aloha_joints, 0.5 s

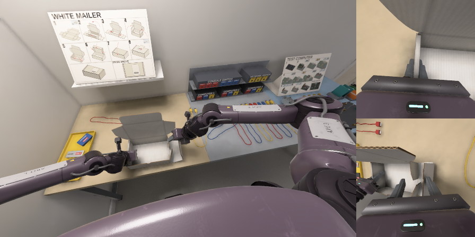R joints 73 53 -98 119 -44 -21 144, 434 -72 110, 29 41 -87, 5 -91 -41, 56. L joints 64 58 -109 114 -21 -49 113, 454 190 22, 55 -3 -83, -7 -100 -1, 9. Torso joints 832. Base. Camera 126 -18 687, 61 -14 -78, -22 -98 0
[1.117, 1.010, -1.905, 1.996, -0.358, -0.849, 1.968, 0.09, 1.278, 0.920, -1.707, 2.075, -0.771, -0.370, 2.516, 0.51, 0.832, 0.000, 0.000, 0.000]

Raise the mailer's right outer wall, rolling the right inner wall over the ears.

[1.105, 1.001, -1.950, 1.981, -0.238, -0.848, 1.890, 0.08, 1.227, 0.523, -1.762, 1.919, -0.981, -0.837, 2.785, 0.51, 0.832, 0.000, 0.000, 0.001]
